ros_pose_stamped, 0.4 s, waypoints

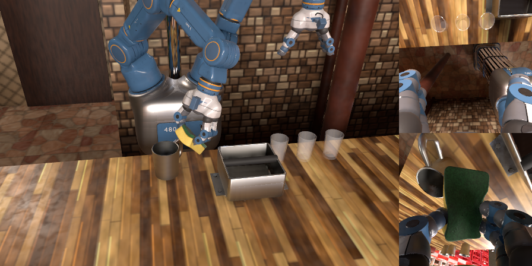R 549 2 172, 13 -36 -93, 70 69 -17, 38, tips 0 -32 116, 15 28 118, -16 30 118. L 382 365 332, 0 0 -100, 0 -100 0, 115, tips 0 72 116, 15 -71 117, -15 -71 117. Camera 1331 -90 640, -85 12 -51, 14 99 0
right_pose: {position: {x: 0.5490, y: 0.0015, z: 0.1723}, orientation: {x: 0.363, y: 0.912, z: -0.145, w: 0.127}}
right_gripper: {position: 0.0379}
right_thumb: {thumb_x: 0.0000, thumb_y: -0.0315, thumb_z: 0.1164}
right_index: {index_x: 0.0150, index_y: 0.0282, index_z: 0.1177}
right_middle: {middle_x: -0.0156, middle_y: 0.0297, middle_z: 0.1182}
left_pose: {position: {x: 0.3825, y: 0.3649, z: 0.3317}, orientation: {x: 1.000, y: 0.000, z: 0.000, w: 0.000}}
left_gripper: {position: 0.1146}
left_thumb: {thumb_x: 0.0000, thumb_y: 0.0720, thumb_z: 0.1156}
left_index: {index_x: 0.0152, index_y: -0.0707, index_z: 0.1173}
left_middle: {middle_x: -0.0152, middle_y: -0.0707, middle_z: 0.1173}

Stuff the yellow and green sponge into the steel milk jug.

right_pose: {position: {x: 0.5452, y: -0.0018, z: 0.1813}, orientation: {x: 0.384, y: 0.898, z: -0.153, w: 0.150}}
right_gripper: {position: 0.0228}
right_thumb: {thumb_x: 0.0000, thumb_y: -0.0271, thumb_z: 0.1151}
right_index: {index_x: 0.0150, index_y: 0.0254, index_z: 0.1170}
right_middle: {middle_x: -0.0147, middle_y: 0.0248, middle_z: 0.1163}
